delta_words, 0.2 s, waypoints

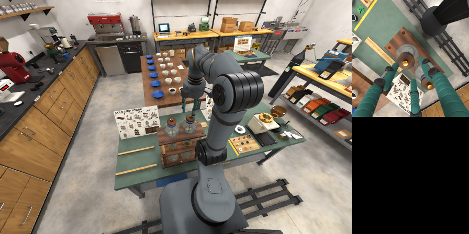R 82 469 476, -1 100 4, 22 4 -98, 60. Base. Camera 1054, 0 73 68, 100 0 0

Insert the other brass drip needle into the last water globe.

R right 53 down 4 away 8 tipaway 0 B500500500
